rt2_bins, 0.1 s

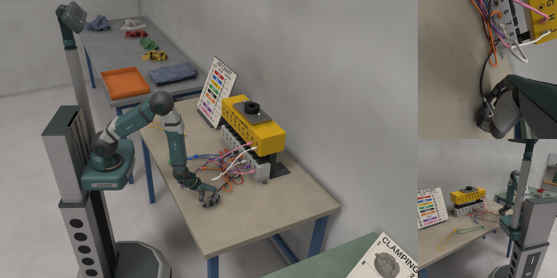R 523 -55 819, 20 -41 -89, 90 43 1, 4, tips 18 32 106, 18 59 108, 6 43 69. Base. Camera 516 -1315 2060, 0 83 -56, 100 0 -1

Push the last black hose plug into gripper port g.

0 129 128 129 114 121 140 246 128 128 128 128 128 128 128 128 129 128 128 128
